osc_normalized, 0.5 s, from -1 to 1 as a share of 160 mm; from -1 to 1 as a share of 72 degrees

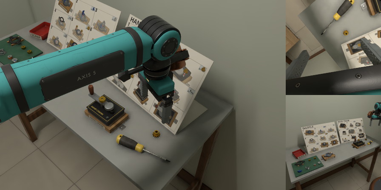R 590 60 1036, 0 0 -100, 0 100 0, 110. Base. Camera 309 -388 1602, 34 62 -71, 88 -48 0

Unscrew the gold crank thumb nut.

[0.000, 0.005, 0.000, 0.000, 0.000, 0.000, -1.00, -0.217, 0.568, 0.000]
